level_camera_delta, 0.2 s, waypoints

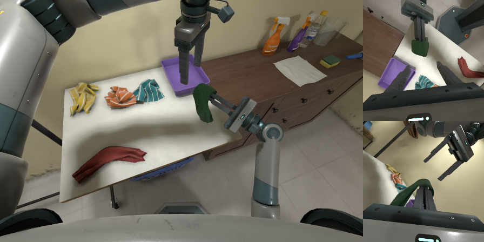R 92 440 415, -82 -17 55, 52 -64 57, 4. L 33 356 441, 1 100 0, -47 0 -88, 90. Base. Head 0 56. Camera 1446, 0 83 56, 100 0 0

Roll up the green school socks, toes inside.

R501504499478497506496 L500502496500496500500 B500500500 E500500
